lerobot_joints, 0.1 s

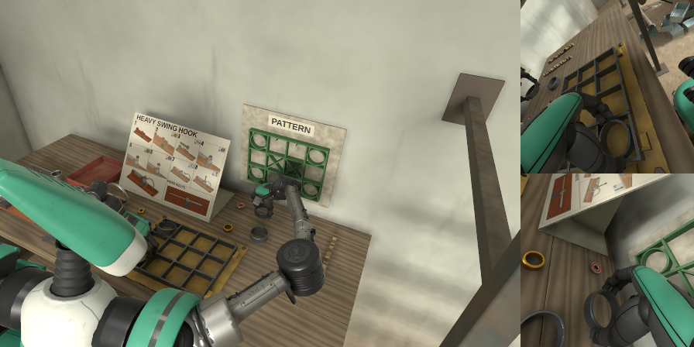R joints -48 132 61 73 128 -46 -40, 706 -244 53, 13 0 -99, 64 76 8, 56, tips 15 10 124, 24 80 125, 7 81 125, -10 41 57, -21 41 52. L joints 129 61 -101 132 112 -54 -18, 397 64 45, -1 2 -100, -10 99 2, 60, tips 15 -6 124, 24 -80 125, 6 -81 125, -10 -43 56, -22 -42 51. Torso joints 102. Base. Camera -197 -429 851, 80 18 -57, 26 -96 6
{"right_j1.pos": -48.1, "right_j2.pos": 132.0, "right_j3.pos": 61.4, "right_j4.pos": 73.3, "right_j5.pos": 128.3, "right_j6.pos": -45.6, "right_j7.pos": -40.3, "right_grip.pos": 58, "right_thumb_x.pos": 15.1, "right_thumb_y.pos": 10.2, "right_thumb_z.pos": 124.5, "right_index_x.pos": 24.3, "right_index_y.pos": 80.3, "right_index_z.pos": 125.2, "right_middle_x.pos": 6.6, "right_middle_y.pos": 81.5, "right_middle_z.pos": 125.1, "right_ring_x.pos": -9.8, "right_ring_y.pos": 41.0, "right_ring_z.pos": 57.3, "right_little_x.pos": -21.4, "right_little_y.pos": 40.9, "right_little_z.pos": 51.9, "left_j1.pos": 128.6, "left_j2.pos": 61.2, "left_j3.pos": -101.1, "left_j4.pos": 132.1, "left_j5.pos": 111.6, "left_j6.pos": -53.8, "left_j7.pos": -18.0, "left_grip.pos": 62, "left_thumb_x.pos": 15.4, "left_thumb_y.pos": -6.2, "left_thumb_z.pos": 124.4, "left_index_x.pos": 24.5, "left_index_y.pos": -80.3, "left_index_z.pos": 125.4, "left_middle_x.pos": 6.2, "left_middle_y.pos": -81.4, "left_middle_z.pos": 125.5, "left_ring_x.pos": -10.1, "left_ring_y.pos": -43.2, "left_ring_z.pos": 55.6, "left_little_x.pos": -22.1, "left_little_y.pos": -42.4, "left_little_z.pos": 50.7, "t1.pos": 101.7, "forward.pos": 0.0, "left.pos": 0.0, "turn_left.pos": 0.0}

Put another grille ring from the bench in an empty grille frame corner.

{"right_j1.pos": -39.2, "right_j2.pos": 125.9, "right_j3.pos": 55.8, "right_j4.pos": 88.7, "right_j5.pos": 121.4, "right_j6.pos": -42.4, "right_j7.pos": -26.0, "right_grip.pos": 43, "right_thumb_x.pos": 16.8, "right_thumb_y.pos": 39.9, "right_thumb_z.pos": 119.3, "right_index_x.pos": 22.7, "right_index_y.pos": 65.8, "right_index_z.pos": 123.2, "right_middle_x.pos": 6.3, "right_middle_y.pos": 66.8, "right_middle_z.pos": 122.0, "right_ring_x.pos": -9.9, "right_ring_y.pos": 41.1, "right_ring_z.pos": 57.3, "right_little_x.pos": -21.2, "right_little_y.pos": 41.2, "right_little_z.pos": 51.5, "left_j1.pos": 132.4, "left_j2.pos": 59.4, "left_j3.pos": -100.7, "left_j4.pos": 129.3, "left_j5.pos": 114.8, "left_j6.pos": -56.2, "left_j7.pos": -14.9, "left_grip.pos": 69, "left_thumb_x.pos": 15.4, "left_thumb_y.pos": -3.0, "left_thumb_z.pos": 124.4, "left_index_x.pos": 24.5, "left_index_y.pos": -86.4, "left_index_z.pos": 125.4, "left_middle_x.pos": 6.2, "left_middle_y.pos": -86.9, "left_middle_z.pos": 125.5, "left_ring_x.pos": -10.2, "left_ring_y.pos": -42.4, "left_ring_z.pos": 57.5, "left_little_x.pos": -21.4, "left_little_y.pos": -41.3, "left_little_z.pos": 52.2, "t1.pos": 102.7, "forward.pos": 0.0, "left.pos": 0.0, "turn_left.pos": 0.0}
